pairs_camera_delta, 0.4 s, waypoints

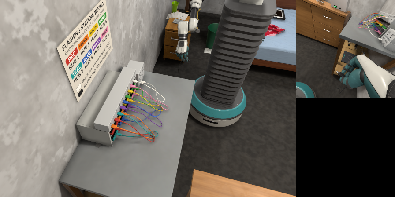R 270 -279 1533, 29 68 67, -38 73 -57, 5, tips 17 32 125, 22 54 125, 4 50 122, -10 40 66, -21 39 59. Base. Camera 1768, 0 -65 -76

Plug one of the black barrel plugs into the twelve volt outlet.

position x=+0 y=+0 z=+0 rotation rx=+0.1 ry=+0.0 rz=+0.1 grip=-5 thumb thumb_x=+1 thumb_y=+10 thumb_z=-2 index index_x=-1 index_y=-5 index_z=-2 middle middle_x=+0 middle_y=-4 middle_z=-1 ring ring_x=+0 ring_y=+0 ring_z=+0 little little_x=+0 little_y=+0 little_z=+0 | base forward=+0 left=+0 turn_left=+0.0
